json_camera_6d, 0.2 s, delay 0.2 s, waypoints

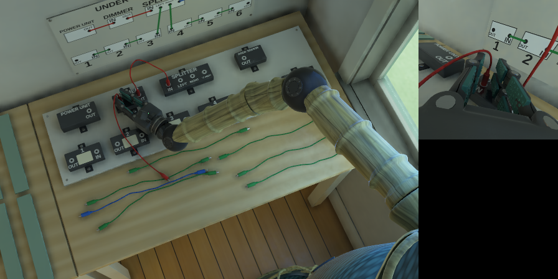R -287 -133 1647, -78 -56 28, 62 -73 28, 24. Camera 1571, 0 -35 -94
{"arm": {"position": [-0.287, -0.133, 1.647], "rotation": [-0.045, -0.394, -0.918, 0.619, -0.732, 0.284], "gripper": 0.024}}

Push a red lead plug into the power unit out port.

{"arm": {"position": [-0.268, -0.123, 1.630], "rotation": [-0.045, -0.394, -0.918, 0.619, -0.733, 0.284], "gripper": 0.024}}
